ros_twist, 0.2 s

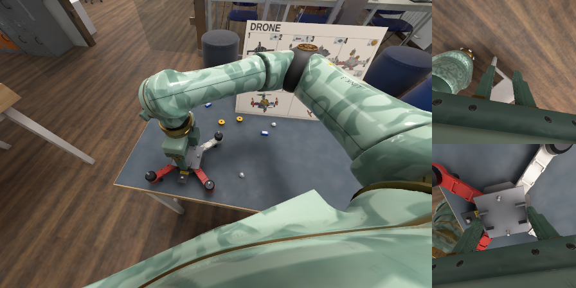R 384 -15 59, -1 -1 -100, 87 -48 0, 76. L 437 519 121, 0 0 -100, 100 3 0, 31. Base. Head -20 57. Camera 157 -24 439, 51 -19 -84, -34 -94 0

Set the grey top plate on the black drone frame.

right_twist: {linear: {x: 0.002, y: 0.001, z: -0.021}, angular: {x: 0.00, y: 0.00, z: 0.00}}
right_gripper: {position: 0.065}
left_twist: {linear: {x: 0.000, y: 0.000, z: 0.000}, angular: {x: 0.00, y: 0.00, z: 0.00}}
left_gripper: {position: 0.031}
cmd_vel: {linear: {x: 0.000, y: 0.000}, angular: {z: 0.00}}
head: {pan: 0.00, tilt: 0.00}
